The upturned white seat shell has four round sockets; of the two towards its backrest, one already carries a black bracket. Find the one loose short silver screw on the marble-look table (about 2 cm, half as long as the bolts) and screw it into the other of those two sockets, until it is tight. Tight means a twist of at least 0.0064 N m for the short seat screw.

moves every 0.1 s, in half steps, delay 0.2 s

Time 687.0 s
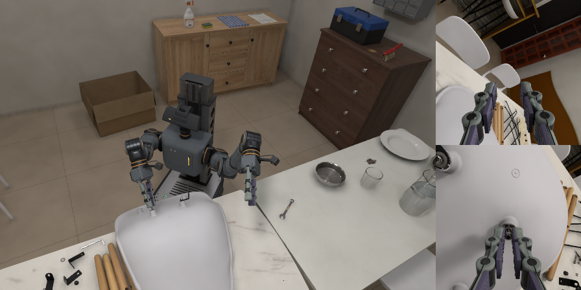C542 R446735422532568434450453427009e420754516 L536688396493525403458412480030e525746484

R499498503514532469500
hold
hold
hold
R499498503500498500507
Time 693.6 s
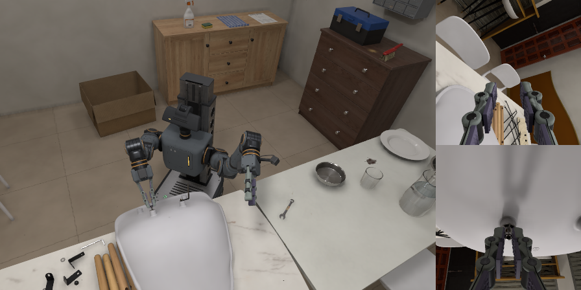C542 R446735423532569435594487532009e420754516 L536687396493525403458412480030e525746484

R498496501541594409500
R498496501541594409500
R498496501541592409500
R498496501541592409500
R498496501541592409500
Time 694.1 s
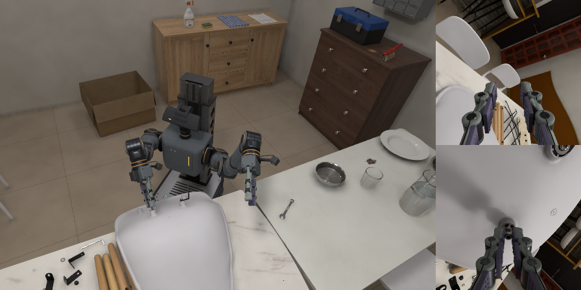C542 R446735423532568434560432458009e420754516 L536688396493525403458412480030e525746484

R498496501541594409500
R498498501541594409500
R498498501541594409500
R498498501541592409500
R498498501541592409500
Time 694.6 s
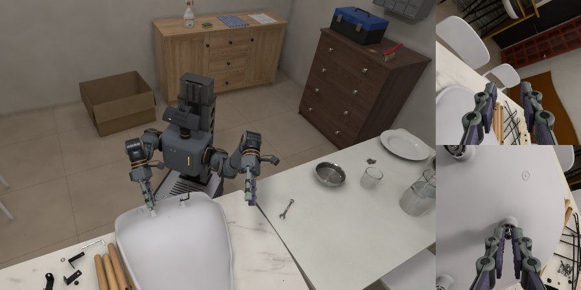C542 R446735422532568434467443425009e420754516 L536688396493525403458412480030e525746484

R498498501533576426500
R498498501520546455500
hold
hold
hold
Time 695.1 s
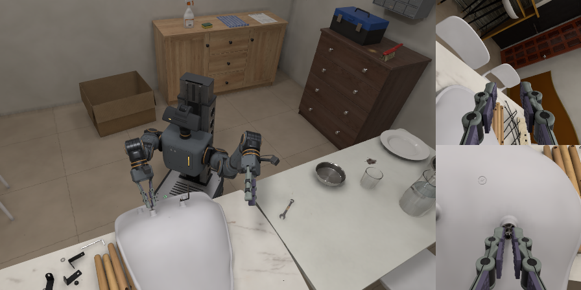C542 R446735422532568434414493450009e420755516 L536688396493525403458412480030e525746484

hold
R499498503498500501507
hold
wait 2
R499498503493484517514
R499498503480454545500
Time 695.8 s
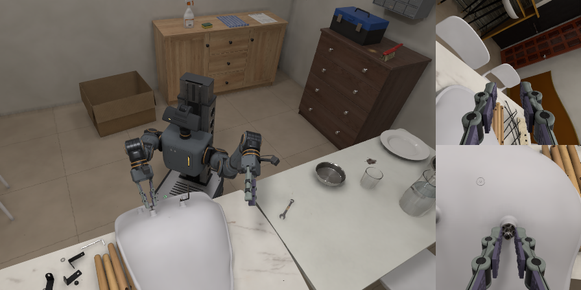C542 R446735422532568434413494451016e420755516 L536688396493525403458412480030e525746484

R499498503466426572500
R497498504459412586500
R497498504459408589500
R497498504459408589500
R500498504457408590500
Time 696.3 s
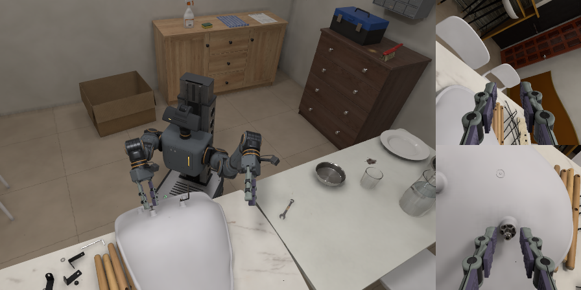C542 R446735422532568434444457429030e420754516 L536688396493525403458412480030e525746484

R500498504457408590500
R499500503457408590500
R499500503458408592500
R499498503458408592500
R500498504458408592500
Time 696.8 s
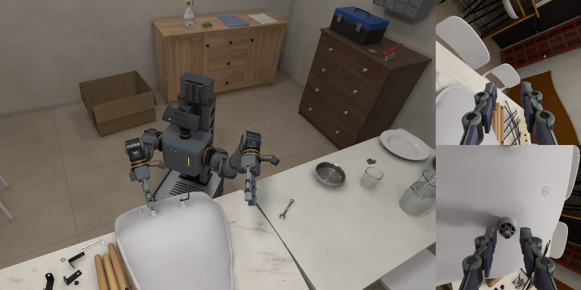C542 R446735422532568434545428448030e420755516 L536688396493525403458412480030e525746484

R500498504459408589500
R500498504459408589500
R497498504459408589500
R497498504457408590500
R497498504457408590500
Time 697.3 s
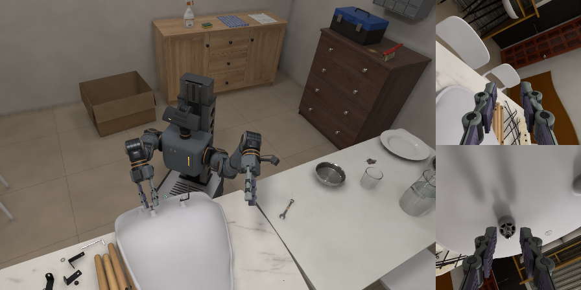C542 R446735422532568434594467511030e420754516 L536688396493525403458412480030e525746484

R499500503458408592500
R499500503458408592500
R499498503457408590500
R500498504457408590500
R499498503457408590500
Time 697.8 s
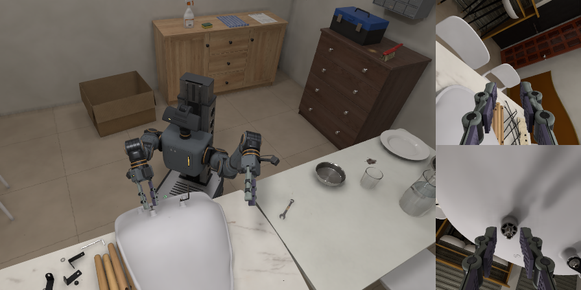C542 R446735422532568434560539570030e420754516 L536688396493525403458412480030e525746484

R499498503457408590500
R499498503457408590500
R497498504457408590500
R497498504457408590500
R499498503458408592500
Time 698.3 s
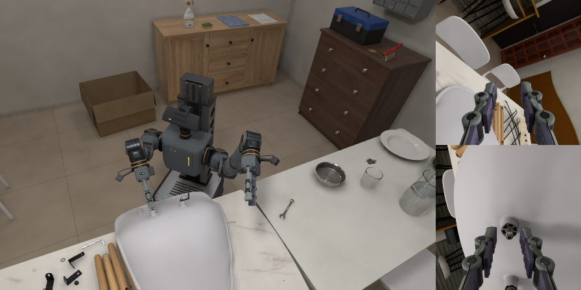C542 R446735422532568434460573555030e420754516 L536688396493525403458412480030e525746484

R500498504457408590500
R500498504465426575500
R500498504479454544500
R499500503
hold
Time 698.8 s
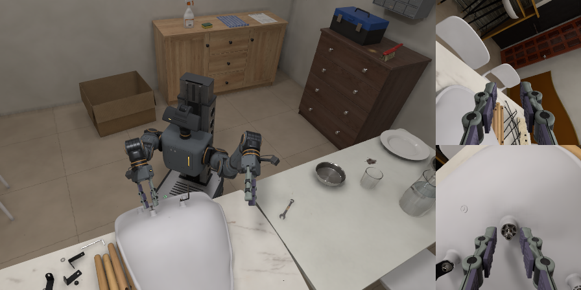C542 R446735422532568434407535491030e420754516 L536688396493525403458412480030e525746484

hold
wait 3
R498498501
hold
hold
hold
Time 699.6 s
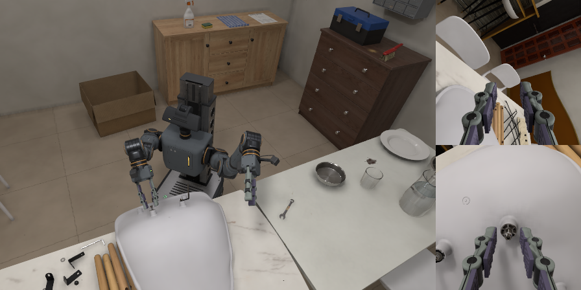C542 R446735422533568434406531486030e420754516 L536688396493525403458412480030e525746484

hold
R500496504498500501478
R501496506501506497500
R501496506515532471500
R500498504529560440500
R500498504537582420500
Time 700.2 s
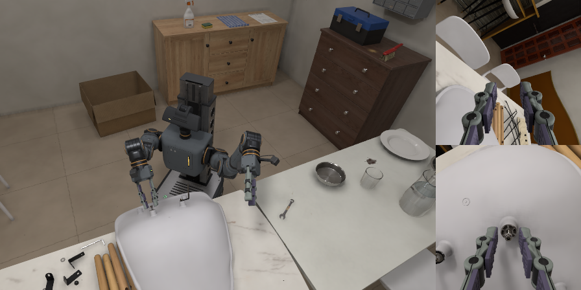C542 R446735422532568434407536492017e420754516 L536688396493525403458412480030e525746484

R502498504540590412500
R502498504541592411500
R502496504541592409500
R502496504541592409500
R504496503541592409500
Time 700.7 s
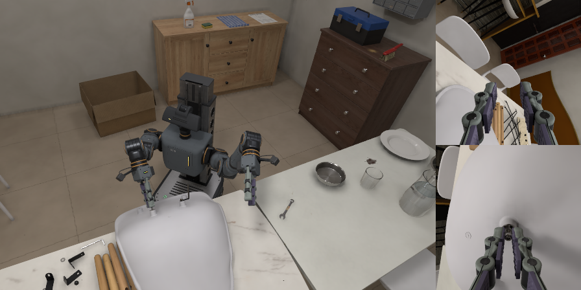C542 R446735422532568434462573557009e420754516 L536687396493525403458412480030e525746484

R504496503541592409500
R504494503540592408500
R503494501540592408500
R503494501540592408500
R501494502541592409500
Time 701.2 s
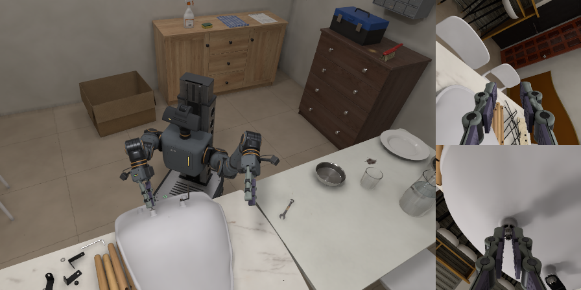C542 R446735423532569435554543572009e420754516 L536688396493525403458412480030e525746484

R500494500541594409500
R500496500541594409500
R500496500541594409500
R501496502541592409500
R501496502541592409500 L499498503
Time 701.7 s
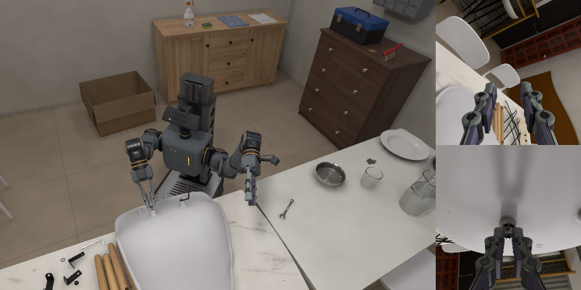C542 R446735422532569435595479524009e420753517 L536688396493525403458412480030e525746484

R501496502541592409500
R501496502541592409500
R501496502541592409500
R501496502539592410500
R501496502539594410500
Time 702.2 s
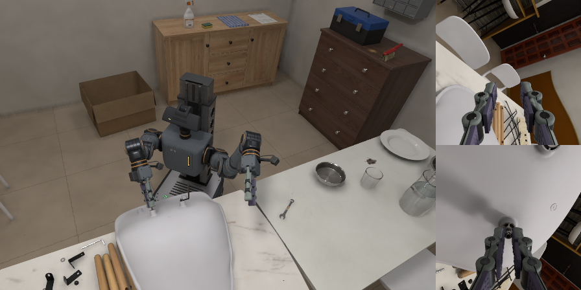C542 R446735422532569435543428445009e420753517 L536688396493525403458412480030e525746484

R501496502541594409500
R501496502540592408500
R501494502540592408500
R501494502541592409500
R501494502539588415500
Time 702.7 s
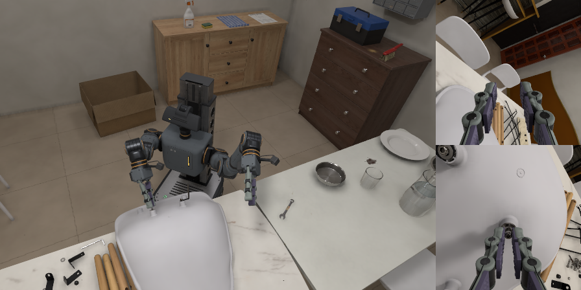C542 R446735422532568435450454427009e420754516 L536688396493525403458412480030e525746484

R501494502526562439500
hold
hold
hold
hold
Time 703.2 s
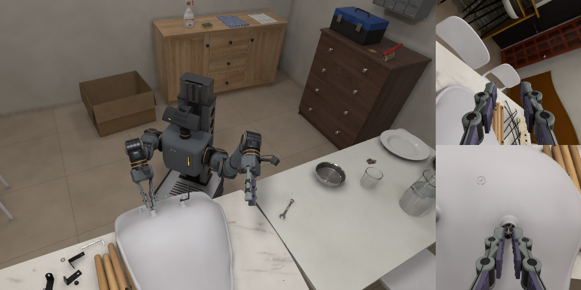C542 R446735422532569435413494451009e420754516 L536688396493525403458412480030e525746484

R500496500498500501507
hold
hold
hold
R497498504495494504514
R498498505485468529500
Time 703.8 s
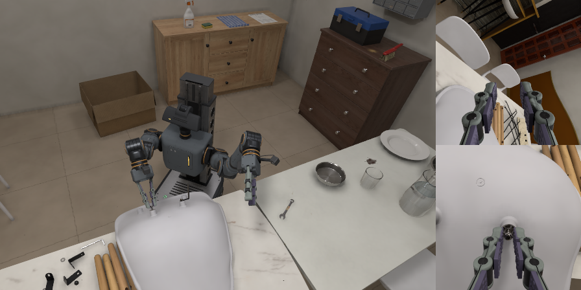C542 R446735422532568434413494451016e420753517 L536688396493525403458412480030e525746484

R498498505471440559500
R500498504461418581500
R499498503459410589500
R499498503459408589500
R499498503459408589500
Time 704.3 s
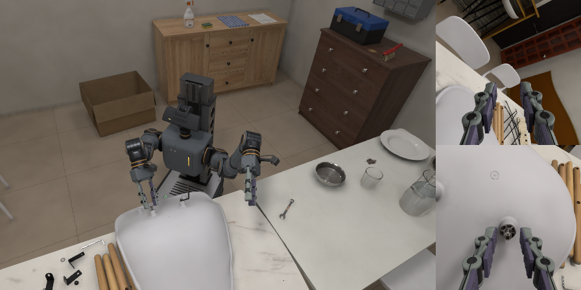C542 R446735422532568434436464432030e420755516 L536688396493525403458412480030e525746484

R499498503457408590500
R499498503458408592500
R500498504458408592500
R500498504458408592500
R498500505457408590500
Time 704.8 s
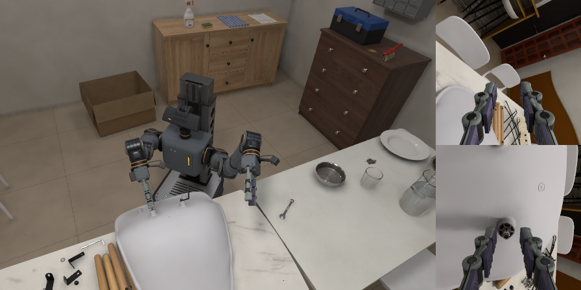C542 R446735422532568434526427437030e420754516 L536688396493525403458412480030e525746484

R497500504459408589500
R499498503459408589500
R499498503458408592500
R500498504458408592500
R500498504458408592500
